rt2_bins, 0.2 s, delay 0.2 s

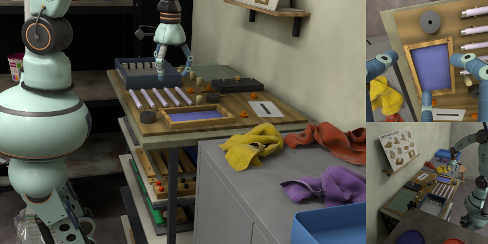R 333 -185 172, 0 -1 -100, 64 77 -1, 80, tips 0 -54 147, 39 22 147, -39 22 147. Base. Camera -3 -1356 495, 29 88 -37, 95 -30 3

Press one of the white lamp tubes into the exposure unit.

0 145 154 114 127 128 99 171 128 134 128 123 125 128 133 125 128 128 128 128
